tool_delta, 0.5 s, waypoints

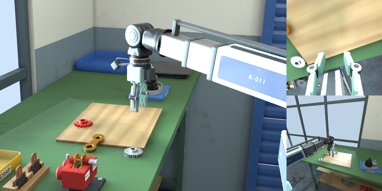R -4 431 1303, 0 100 0, 51 0 86, 42. Base. Camera 1350, 1 29 96, 100 -2 0

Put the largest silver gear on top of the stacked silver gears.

R430357534500501500500 B500500500
